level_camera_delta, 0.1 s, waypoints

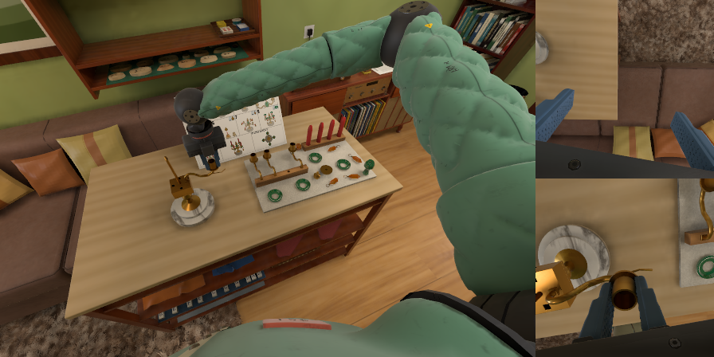R -196 507 478, 0 100 0, 92 0 39, 24. L -718 147 288, 0 100 0, -99 0 -16, 110. Base. Head -9 50. Camera 703, -3 78 63, 100 3 0

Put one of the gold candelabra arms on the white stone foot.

R500502500499501500476 L498499499499499500500 B500500500 E502500
